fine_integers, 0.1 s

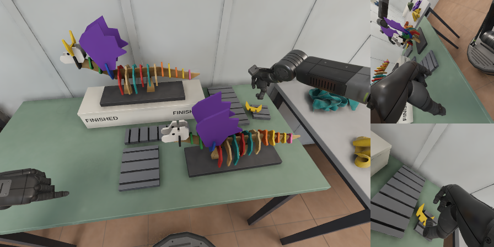R 616 -389 937, 3 -1 -100, 99 -11 4, 24, tips 16 18 107, 17 71 108, 7 44 74, -10 40 66, -21 39 60. L 281 336 932, 26 0 -97, -6 100 -1, 61, tips 15 6 125, 15 -96 127, 6 -44 74, -10 -40 66, -22 -39 60. Base. Head -8 47. Camera 82 -11 1400, 65 -9 -75, -14 -99 0
61577,-38906,93682,23148,20826,341,2448,1627,1804,10686,1705,7139,10756,659,4366,7421,-994,3989,6555,-2108,3892,5975,28111,33625,93181,-823,28757,-108,6084,1477,581,12452,1510,-9628,12650,634,-4378,7373,-1000,-4015,6593,-2150,-3892,5967,0,0,0,-1380,8264

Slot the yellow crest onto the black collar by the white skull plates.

61761,-40623,91517,24112,19685,314,2138,1627,2204,10586,1805,6439,10556,659,4366,7221,-994,4089,6455,-2108,3892,5775,28126,33651,93173,-823,28762,-126,6071,1468,571,12454,1505,-9986,12498,635,-4379,7383,-1004,-4007,6590,-2075,-3905,5912,5,6,0,-1393,8266
